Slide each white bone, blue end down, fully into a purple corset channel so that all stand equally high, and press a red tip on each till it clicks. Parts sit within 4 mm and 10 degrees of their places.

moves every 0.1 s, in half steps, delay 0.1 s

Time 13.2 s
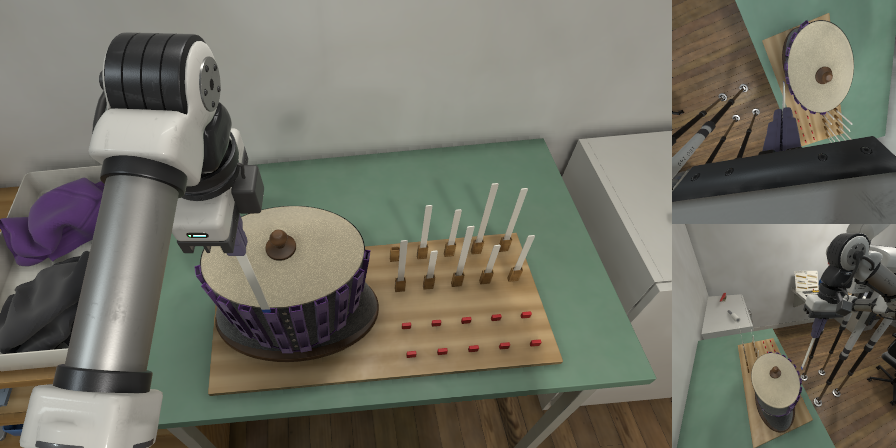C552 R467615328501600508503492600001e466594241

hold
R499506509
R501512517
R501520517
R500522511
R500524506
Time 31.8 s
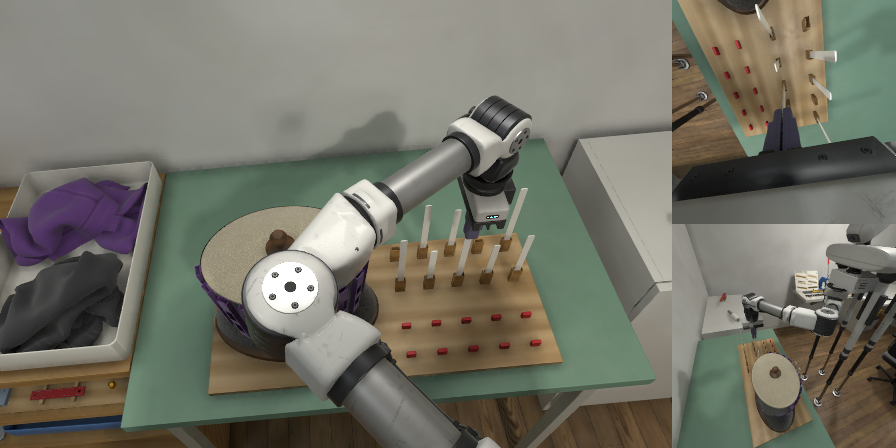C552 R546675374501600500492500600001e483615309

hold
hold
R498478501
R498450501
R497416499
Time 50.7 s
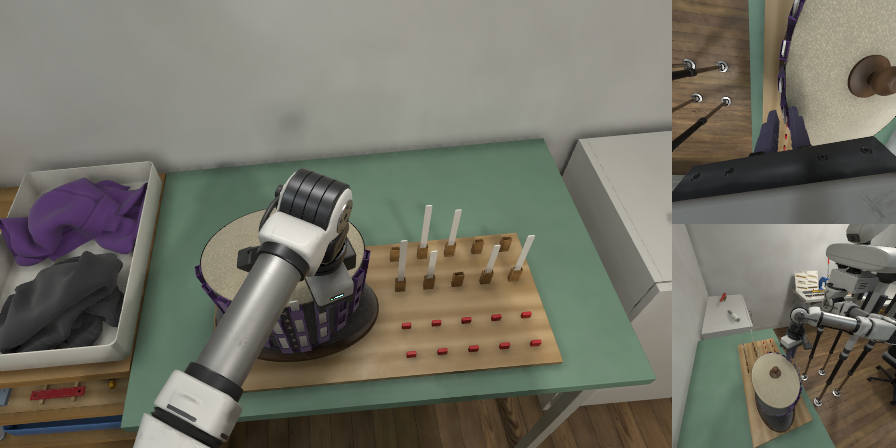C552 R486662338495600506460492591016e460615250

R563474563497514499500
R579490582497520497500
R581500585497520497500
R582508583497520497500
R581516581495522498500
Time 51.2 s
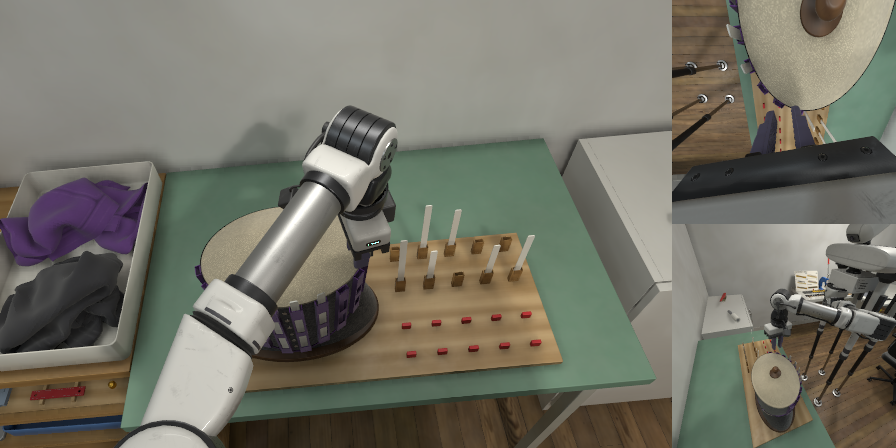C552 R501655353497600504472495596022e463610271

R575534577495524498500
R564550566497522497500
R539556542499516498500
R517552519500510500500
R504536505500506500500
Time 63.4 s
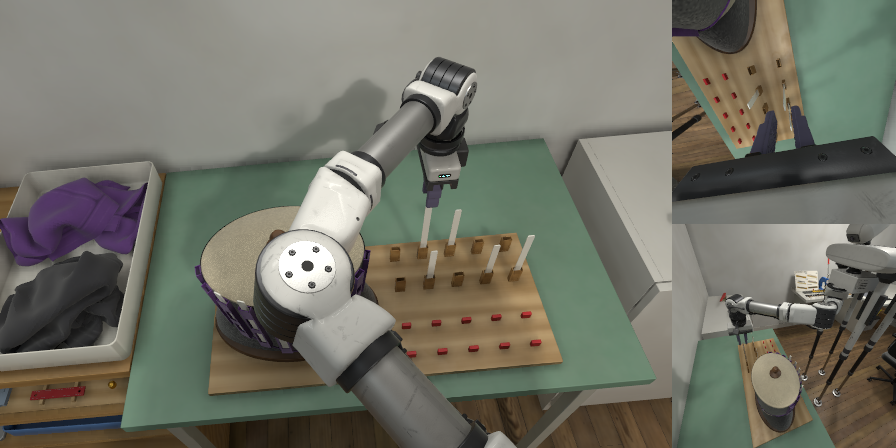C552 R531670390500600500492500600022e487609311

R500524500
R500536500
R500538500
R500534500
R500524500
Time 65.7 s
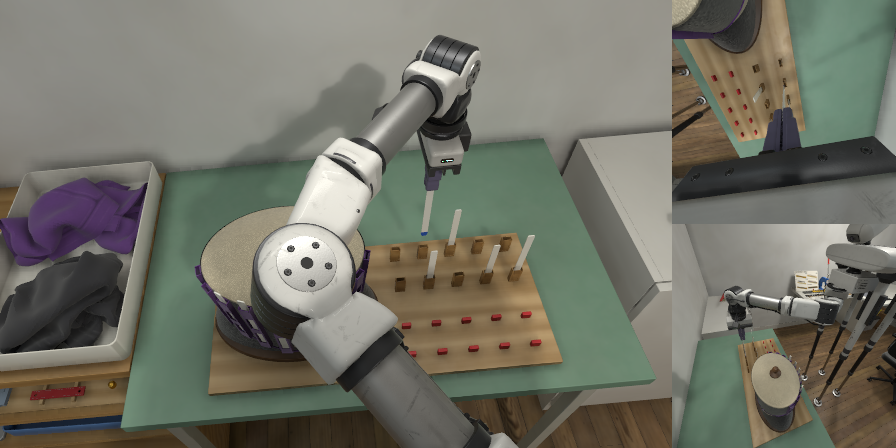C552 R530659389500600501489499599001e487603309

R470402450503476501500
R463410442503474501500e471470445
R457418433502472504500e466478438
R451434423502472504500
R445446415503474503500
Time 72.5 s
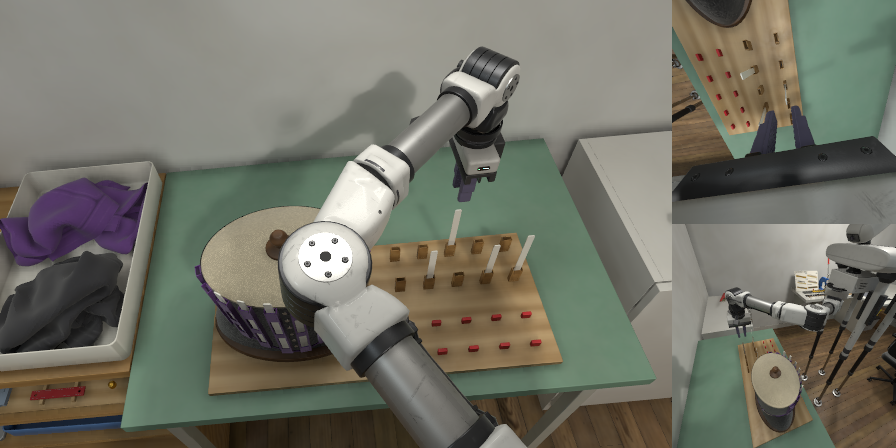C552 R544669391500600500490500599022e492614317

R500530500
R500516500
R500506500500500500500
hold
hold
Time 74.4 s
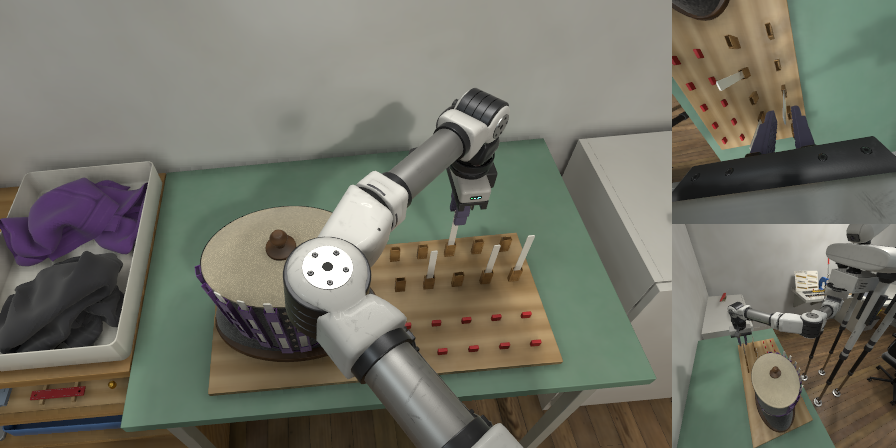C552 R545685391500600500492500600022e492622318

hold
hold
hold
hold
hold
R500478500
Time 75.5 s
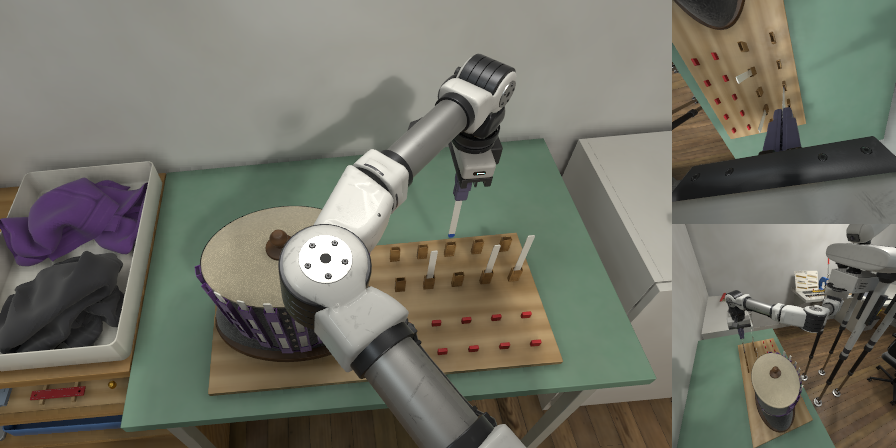C552 R543668391500600500494500600001e492615317

R428424467502518499500
R423428465502518499500
R423430465500518500500
R423430465500520500500e464482450
R423430465499520498500
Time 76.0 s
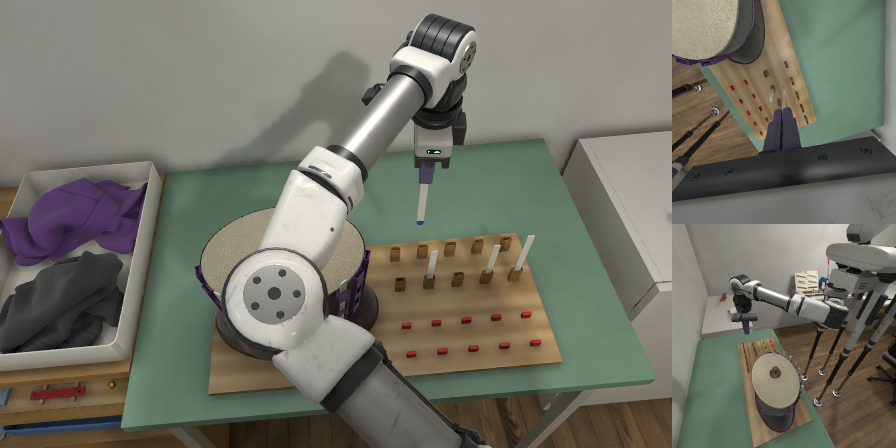C552 R524648382501600502509498600001e482606305

R422432463501520497500
R423430465502520499500
R423430465500520500500
R420434464500518500500
R415440462502518499500
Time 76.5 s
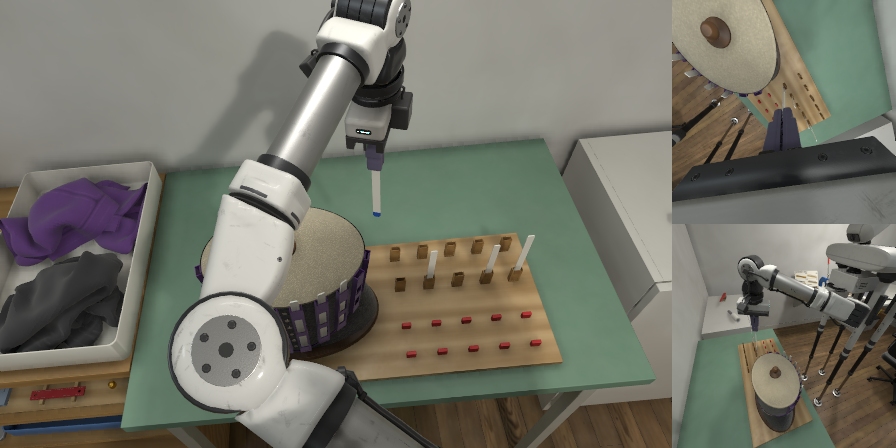C552 R504630372503600503528496596001e474601292

R410448461502520499500e487464443
R407456459500520500500e490466444
R404468457500520500500e486486450
R402480456501520497500e481504454
R400490457501520497500e482506456
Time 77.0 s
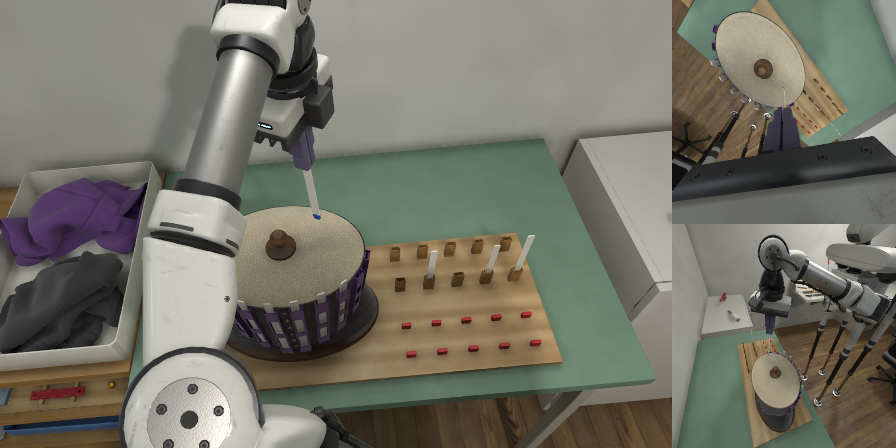C552 R481618361505600504544494590001e470595278

R399496455502520499500e488492451
R399498455500520500500e493488453
R396500454500520500500
R397506456502520499500
R400514457502520499500
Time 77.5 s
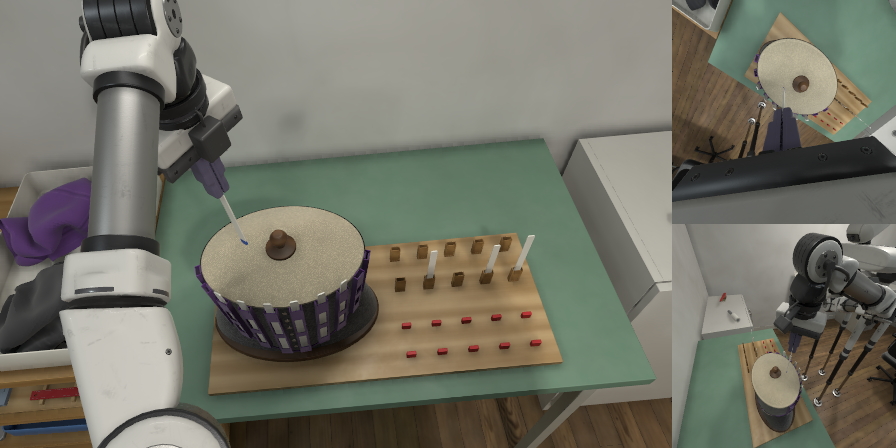C552 R455617349507600504560492580001e467595267

R412532461502522499500
R428550467502524499500
R456554482500518500500e490520482
R480546493500510500500e497504482
R497528499e499498487
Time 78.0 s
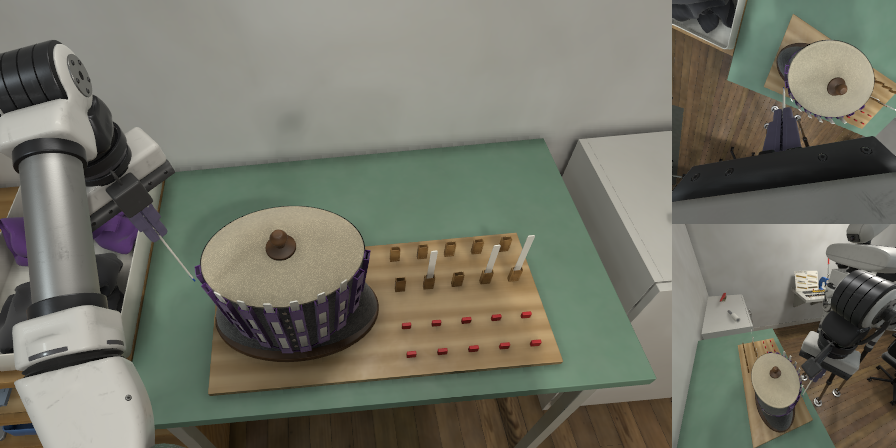C552 R437628341509599504573490568001e464601261

R502514499501502502500
hold
R500502500
hold
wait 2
R507506506
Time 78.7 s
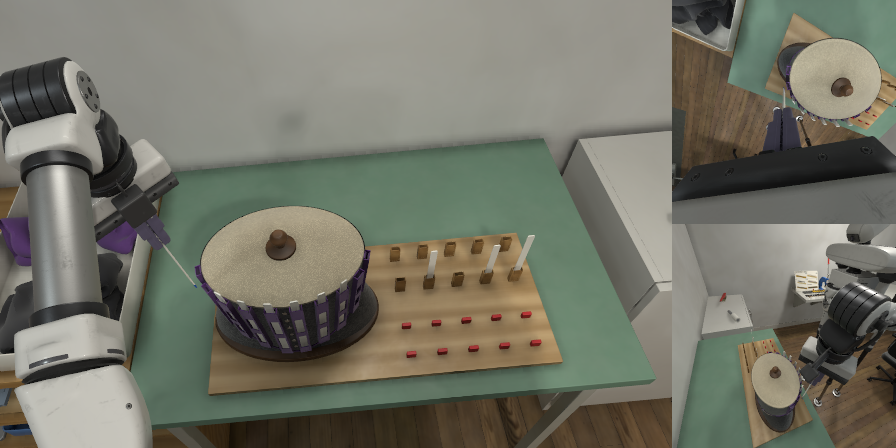C552 R437631341509600505574490567001e463601259

R513512510501500497500
R513520510
R509524507
R503524503
R501520502
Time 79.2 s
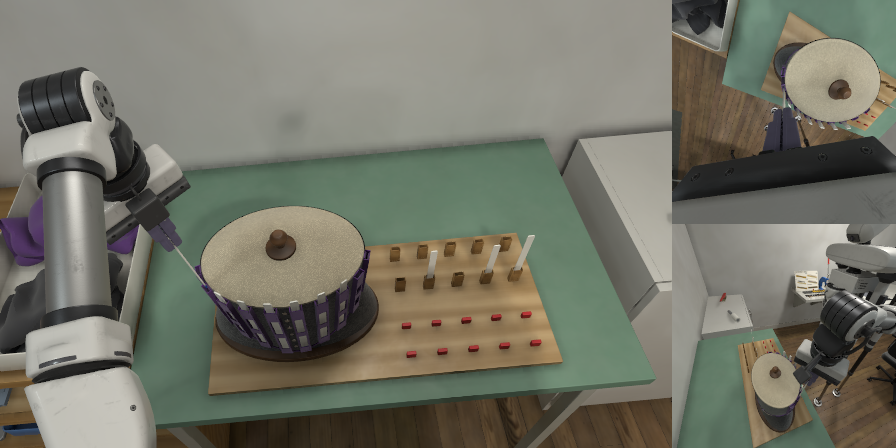C552 R439635343510599505573489567001e463603259

R500512500
hold
hold
hold
R503516501
R505536502
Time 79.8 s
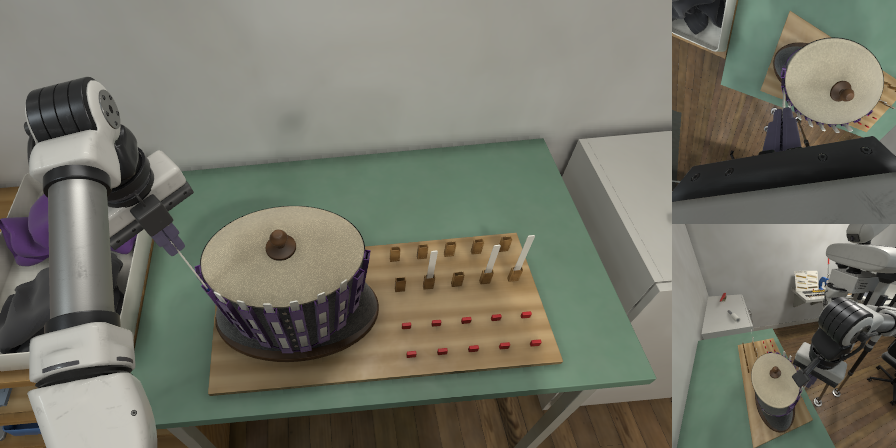C552 R439637343510599505573489567001e462605259

R505556502
R506566504
R508572503
R508572503
R508568503
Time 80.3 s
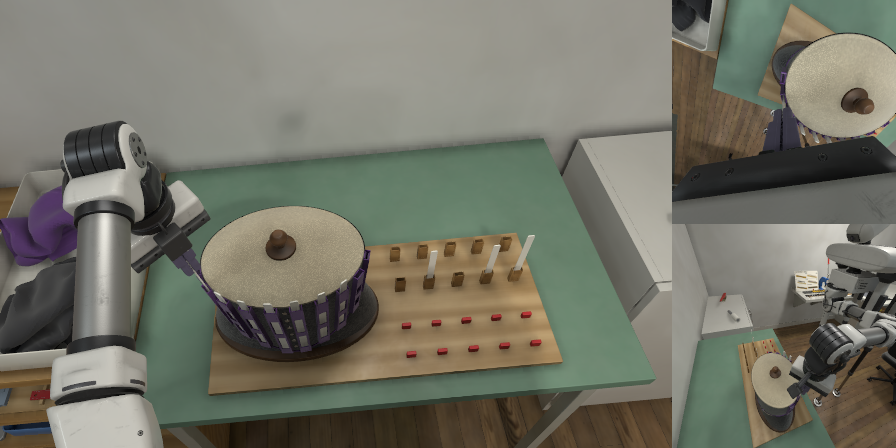C552 R441653344510599505573490567001e461612257

R506558504
R505542502
R505524502
R503510501
hold
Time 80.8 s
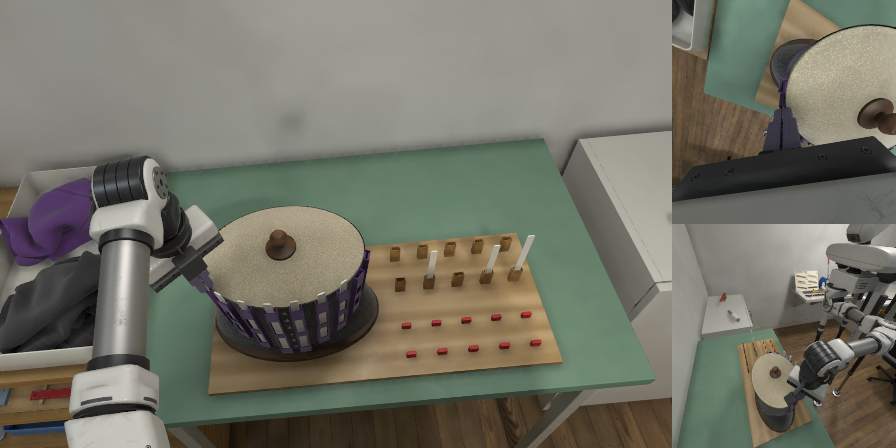C552 R442664344509599505573490567001e459618255

hold
R501504502499500498515
R501502502
hold
hold
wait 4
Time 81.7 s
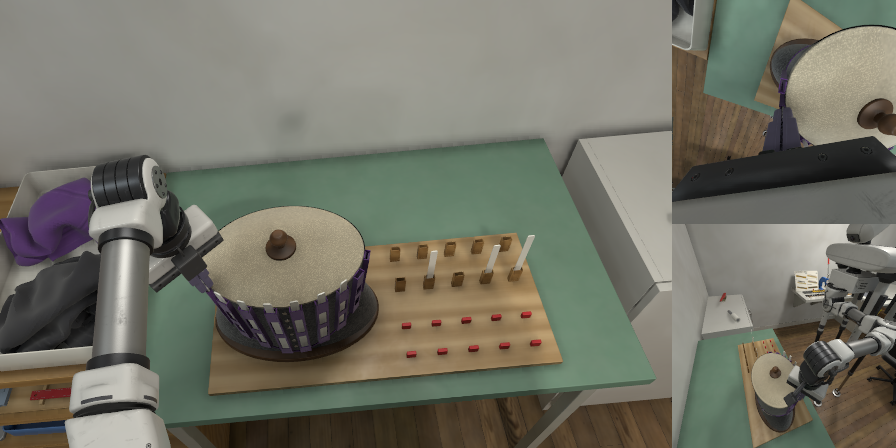C552 R442664344510599505573490567001e459618256

hold
R500498500
hold
hold
hold
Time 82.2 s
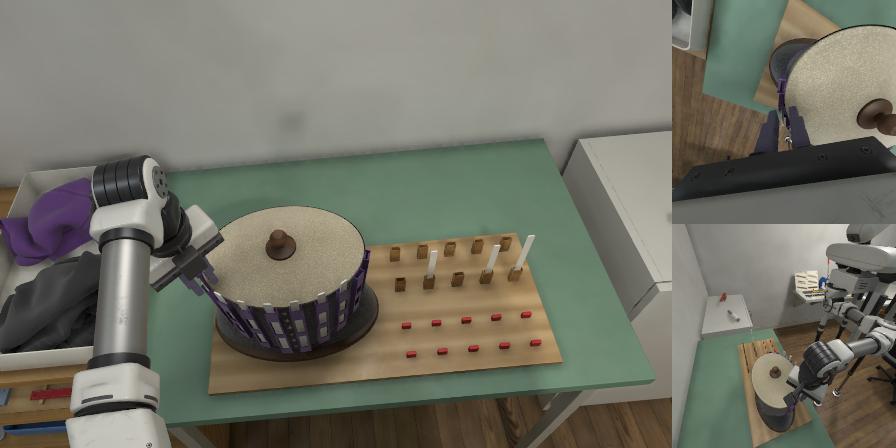C552 R442664344510599505573489567016e459618256

R497474499500500500506
R499448498500498500500
R524432505501488502500
R556434516499478503500
R584452526497472503500
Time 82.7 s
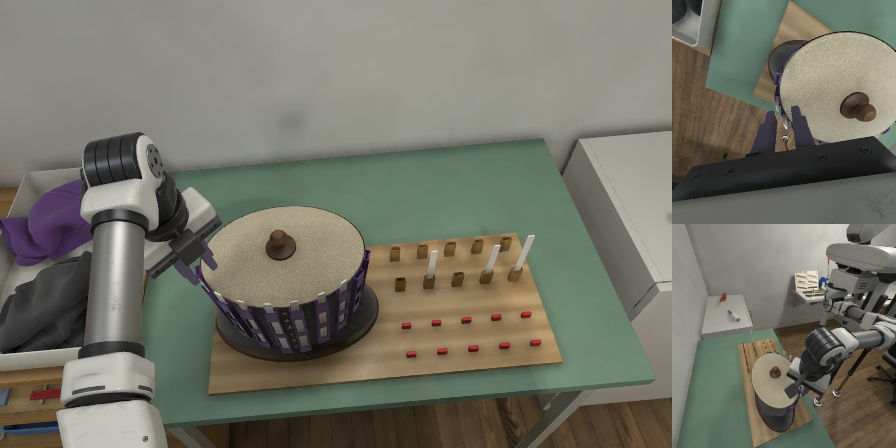C552 R445653345509599505570490571022e460614256

R602472531496470502500
R609490533496470502500
R612494534498472501500
R612500534498472501500
R613502533498472501500e516474543
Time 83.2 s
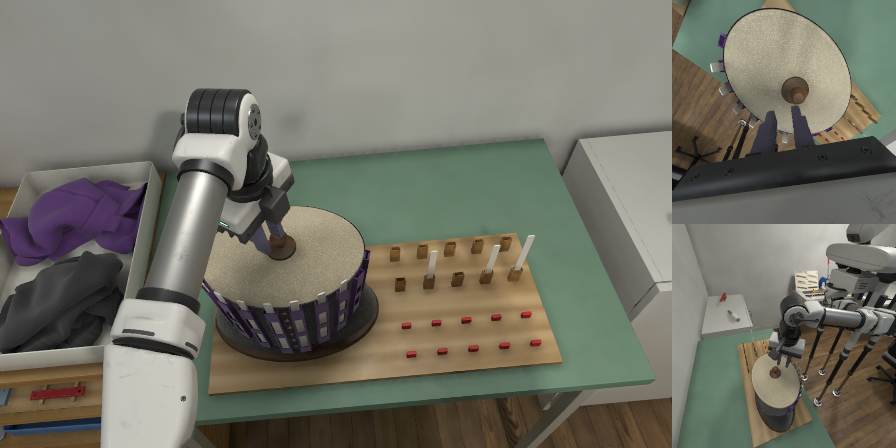C552 R471648354505600504549493587022e462606262

R613506533498472501500
R611510532498472501500
R609518533498472501500
R606528532496472502500
R604536531496472502500
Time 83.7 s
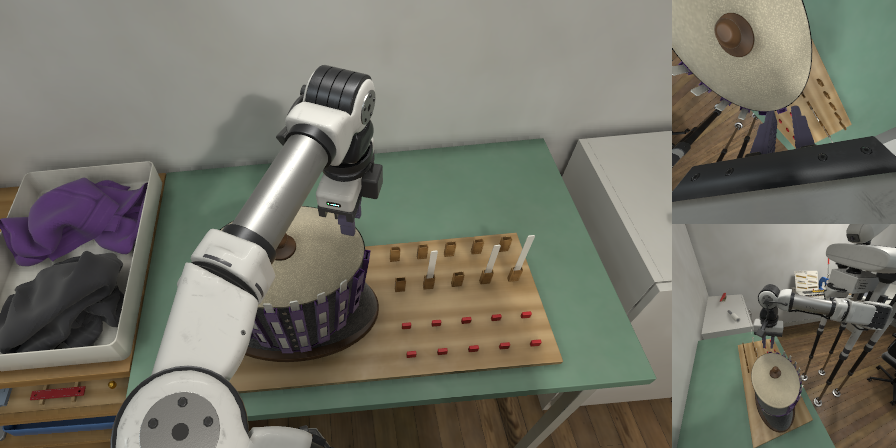C552 R500651363503600503526496597022e467601275

R604544531498470501500
R598554528498470501500
R591564527498472501500
R579576523498476501500
R564582519498480501500
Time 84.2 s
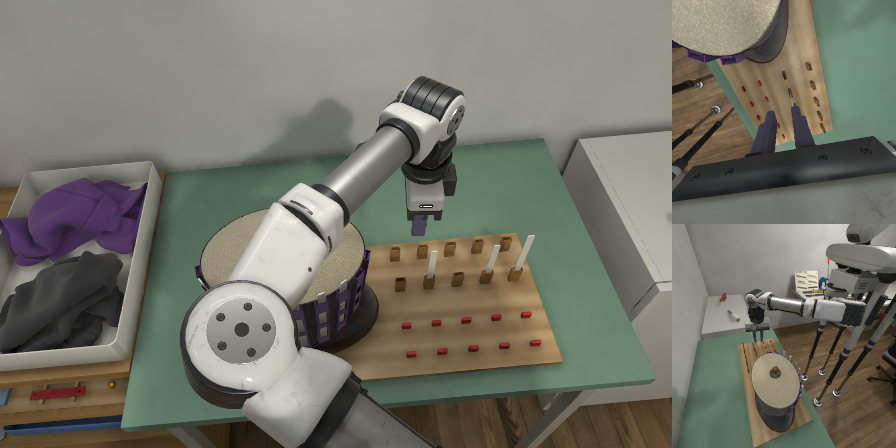C552 R525664371501600500500500600022e475601293

R540574512500486500500
R517558504
R503536501
R500518500
hold
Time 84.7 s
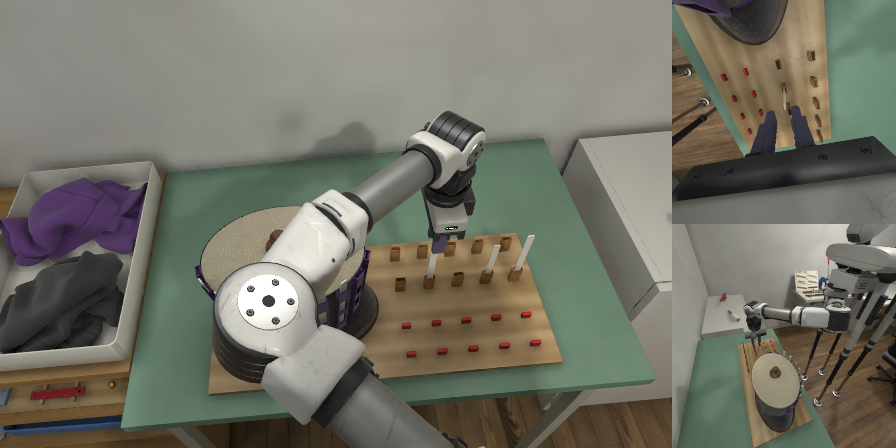C552 R532680373500600500492500600022e479608301

hold
hold
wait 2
R500512500
R501526502
R503536501
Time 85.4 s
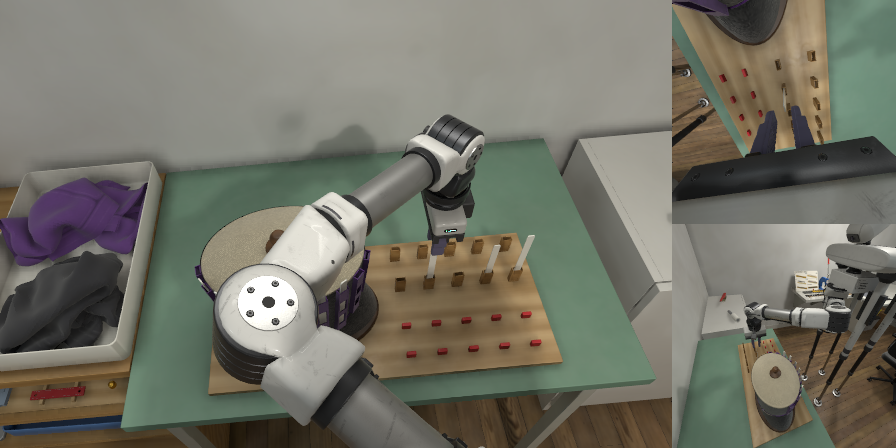C552 R532681373500600500492500600022e478609301

R503538501
R500534500
R500524500
R500514500
hold
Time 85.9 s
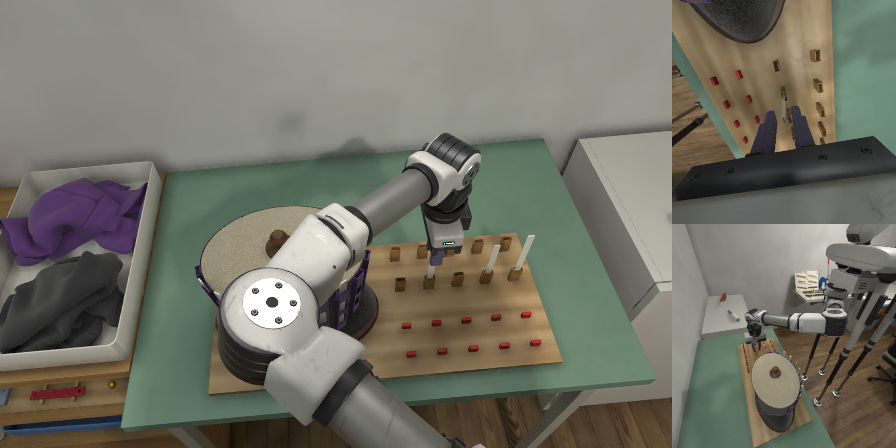C552 R532689373500600500492500600022e478613303

R500500500
R500498500500500500478
R498500501
hold
R500502500
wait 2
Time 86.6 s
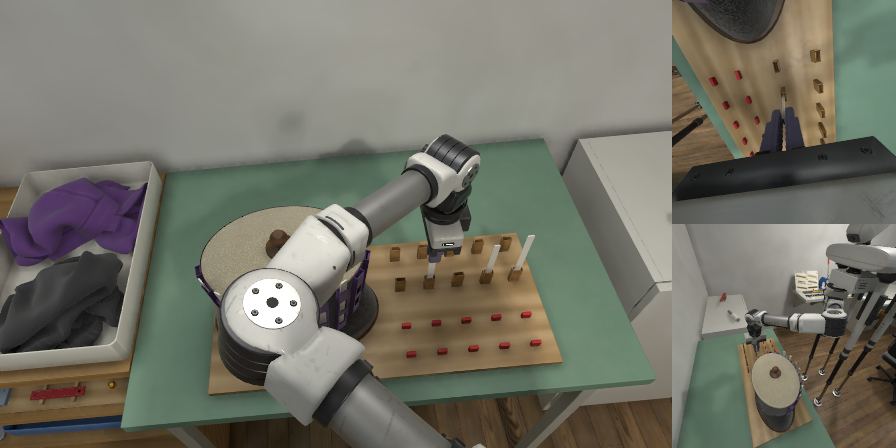C552 R532690373500600500492500600002e478613303

hold
hold
R500478500
R500450500
R498420501500498500500
R493402499500494500500
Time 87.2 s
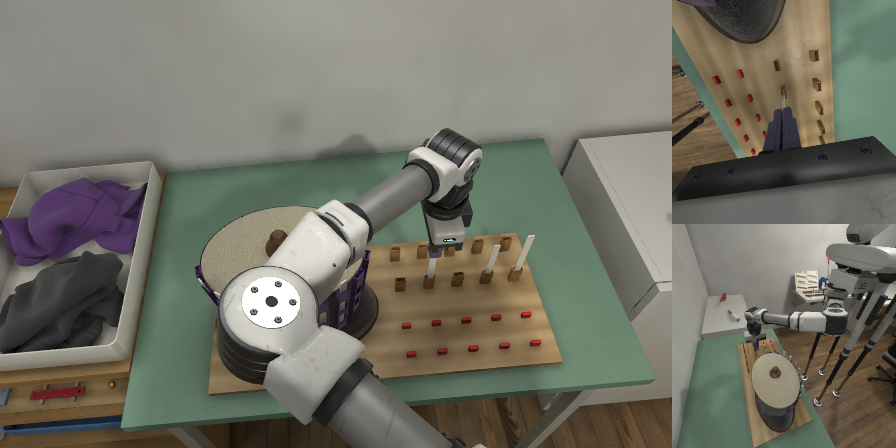C552 R533685373500600500492500600001e478611302

R480396498500484500500
R465398495497474499500
R456404492497468499500e491466469
R453408491497464499500e488482470
R451412492497462499500e490478470
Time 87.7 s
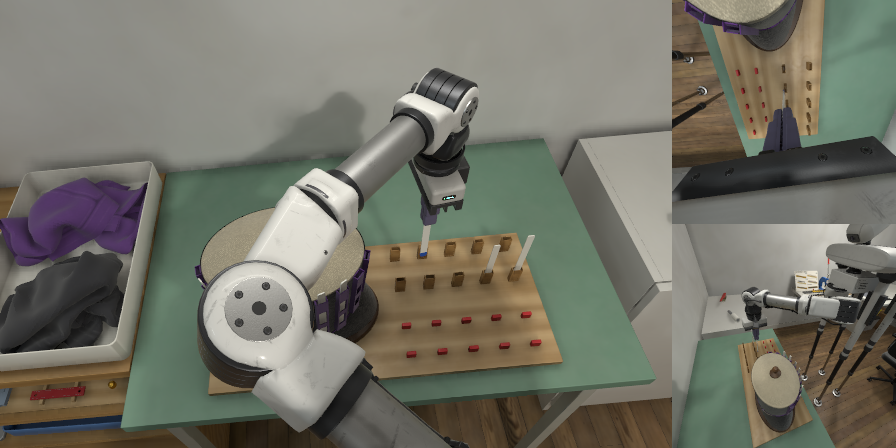C552 R526659372501600499476501597001e478599296

R449414493499462498500
R446420490499462498500
R441426488497462499500
R434436488497462499500
R432442487497462499500
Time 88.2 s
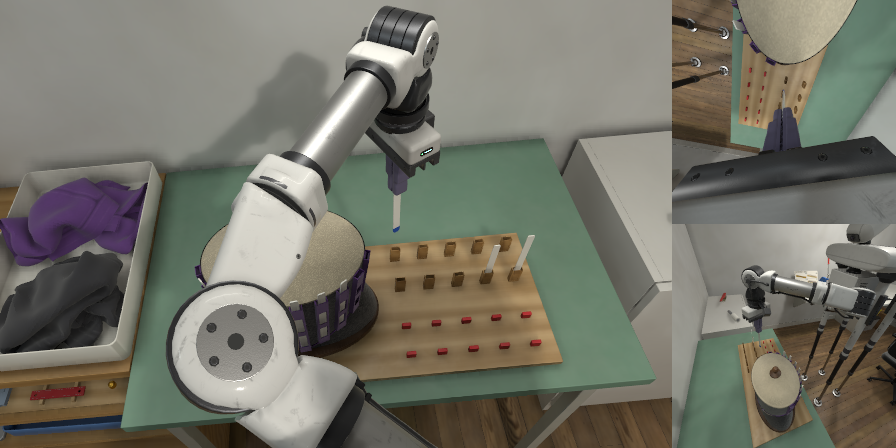C552 R513638369503600499445503583001e476592287

R427450487497462499500
R423456487499462498500
R418466484499462498500
R412474482497462499500
R407482480497464499500
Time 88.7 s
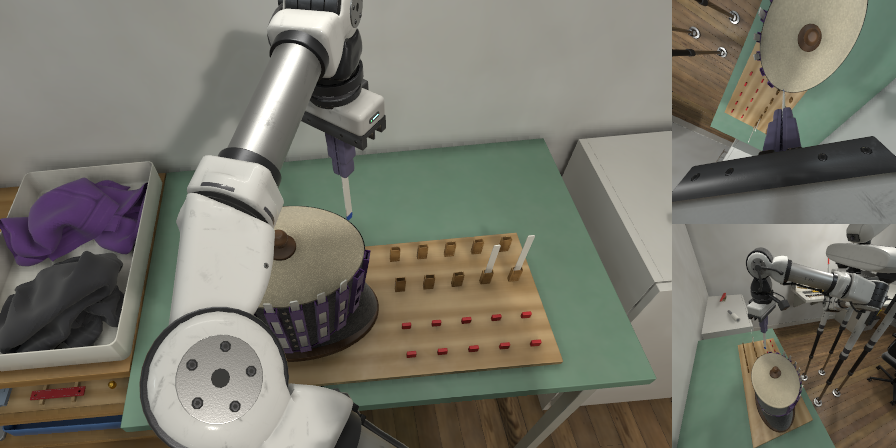C552 R493625365506600499420505560001e475587279

R405488479497464499500
R401494481499462498500
R398498479499462498500
R398502478497462499500
R398502479497462499500
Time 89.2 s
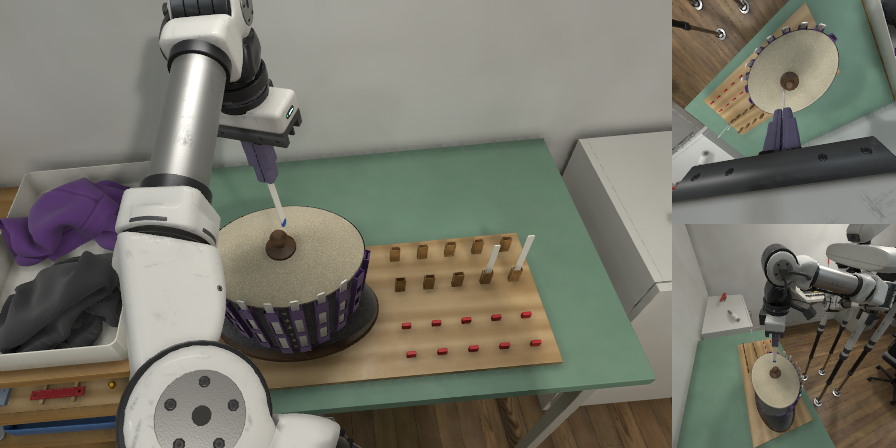C552 R469622359508600499405508530001e473587273

R403506480499462498500
R405510481500462500500
R412516480498464501500
R420522484497464499500
R434534486497464499500
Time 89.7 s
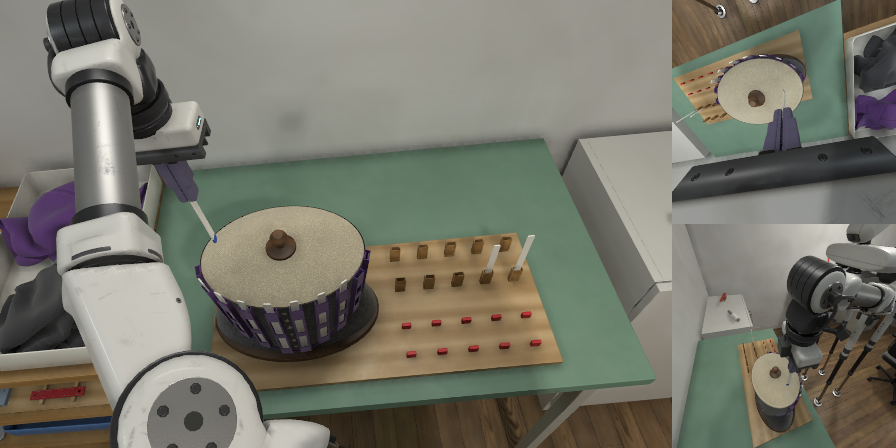C552 R444624354510600501401510496001e471590273

R448542489500466500500
R466542492500474500500
R485536495500482500500
R497524499
R500514500
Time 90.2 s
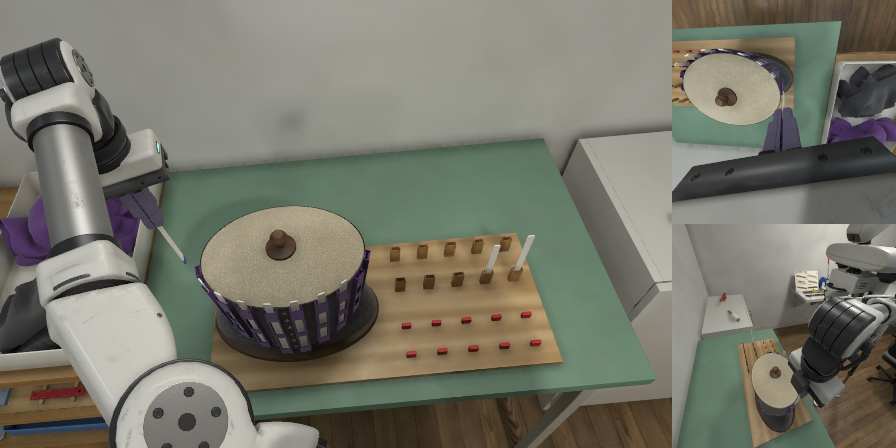C552 R432634351511599502405511470001e468595273

hold
hold
hold
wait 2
R507506501499500498500
R514512503
